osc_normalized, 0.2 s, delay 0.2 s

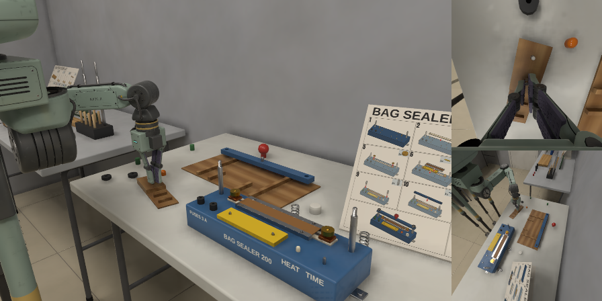R 521 76 41, 0 0 -100, 100 -1 0, 5. Base. Camera 17 -796 462, 64 69 -33, 73 -69 -4

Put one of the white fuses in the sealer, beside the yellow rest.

[-0.002, -0.017, 0.097, 0.000, 0.000, 0.000, 0.99, 0.000, 0.000, 0.000]
